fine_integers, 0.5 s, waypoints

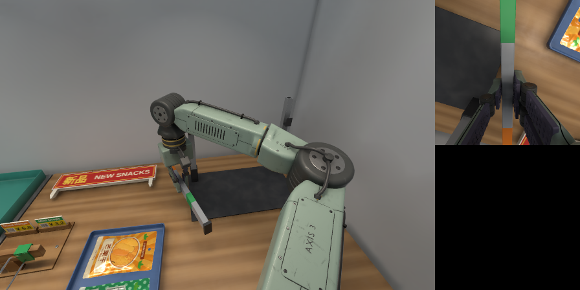R 684 196 903, -2 -3 -100, -62 79 -1, 15. Base. Head 9 33. Camera 244 13 1349, 83 12 -55, 15 -99 0
68448,19566,90332,10182,-29436,310,1451,0,0,0,1495,5807

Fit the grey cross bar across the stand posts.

69486,10997,96752,17377,-25166,366,667,-4,17,1,1523,5802
